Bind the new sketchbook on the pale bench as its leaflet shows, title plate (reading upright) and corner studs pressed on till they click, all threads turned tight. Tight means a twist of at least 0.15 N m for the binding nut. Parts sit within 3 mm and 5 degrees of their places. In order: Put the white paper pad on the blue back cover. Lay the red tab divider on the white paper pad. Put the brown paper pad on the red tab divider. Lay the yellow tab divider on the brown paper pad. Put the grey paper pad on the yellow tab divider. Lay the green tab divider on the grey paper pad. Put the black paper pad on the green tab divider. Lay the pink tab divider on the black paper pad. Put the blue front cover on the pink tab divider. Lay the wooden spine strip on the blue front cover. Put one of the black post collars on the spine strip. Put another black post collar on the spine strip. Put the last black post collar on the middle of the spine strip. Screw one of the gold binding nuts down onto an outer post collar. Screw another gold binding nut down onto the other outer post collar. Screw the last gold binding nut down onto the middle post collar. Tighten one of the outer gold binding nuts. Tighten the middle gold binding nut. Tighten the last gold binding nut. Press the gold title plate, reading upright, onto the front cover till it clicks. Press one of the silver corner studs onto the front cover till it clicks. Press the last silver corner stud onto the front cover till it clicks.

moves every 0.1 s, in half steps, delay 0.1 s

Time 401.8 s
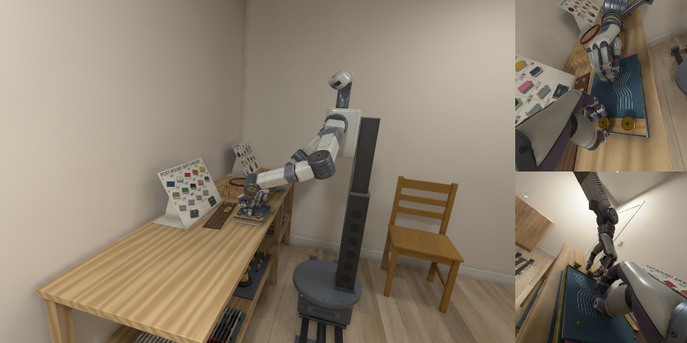C514 R507637582467574442463433435009t516537622i524561625m507561625r490540566l479539559e578583681 L496635554500600500525500403021t512472624i523434626m504437625r490457556l478458551e568556504

Lt502501501i501500500r500502507l500501504
Li501501500r500501504l500501503
L496500499
L496494499t501501500i500498500m500498500r500500502l500500502
Rt496467503 L496482499i500498500r500500502l501500502
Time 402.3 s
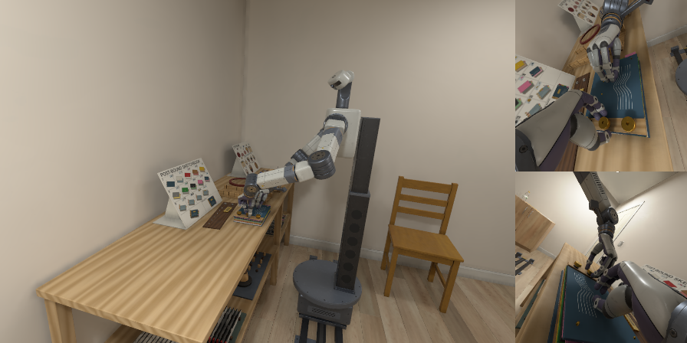C514 R507637582467574442463433435009t516537622i524561625m507561625r490540566l479539559e578583681 L496635554500600500525500403026t514474625i524432626m506433625r490460562l478461556e568556503

L496478499500496498500r500500502
L488484502500484498500r500500502l501500502
R497528507 L479494505500470500500r500500502
Rt496468504 L467500507502456500500
L461500508502444500500l500500501
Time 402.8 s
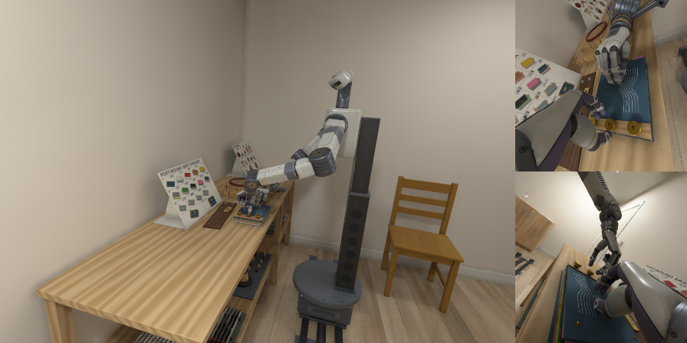C514 R507637582467574442463433435009t516537622i524561625m507561625r490540566l479539559e578583681 L494631554500600499535500406029t515475624i524431626m506431625r490460565l479461559e568552502

L457500510500438500500
L457500512500438500500
Rt496469504 L461500510500448500500
L473502506502462500500
L482502503502478500500
